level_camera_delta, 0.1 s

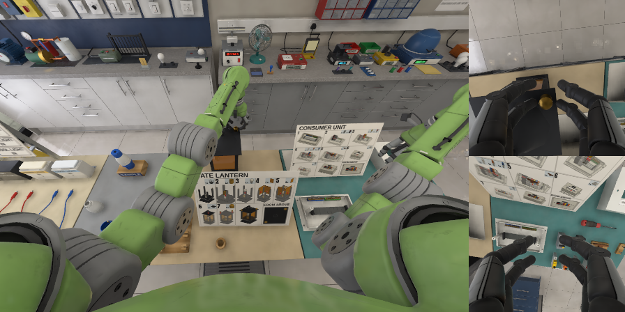R 588 486 323, -1 100 0, 97 0 23, 39, tips 18 -27 147, 18 28 146, -18 28 146, -18 -28 146. L 9 557 557, 2 99 11, 99 0 -10, 33, tips 18 24 147, 18 -24 146, -18 -25 146, -18 24 146. Base. Head -2 56. Camera 800, 0 83 55, 100 0 0

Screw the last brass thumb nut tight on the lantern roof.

R500501501500500500501m500500500r500501500 L500502500500500500494t500494500i500505500m500505500r500495500 B500500500
